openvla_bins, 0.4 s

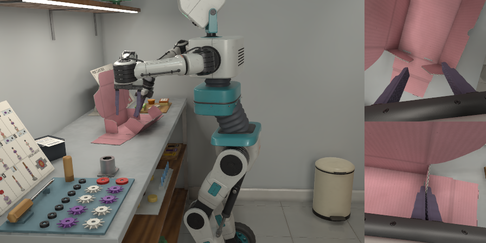R -250 -38 2024, -35 87 35, 31 -25 92, 2. L -259 -43 1754, -8 94 33, 98 2 18, 83. Base. Camera 512, -3 -97 -25

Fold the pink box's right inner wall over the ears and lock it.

128 128 128 128 128 128 0 137 136 127 111 216 134 184 128 128 128
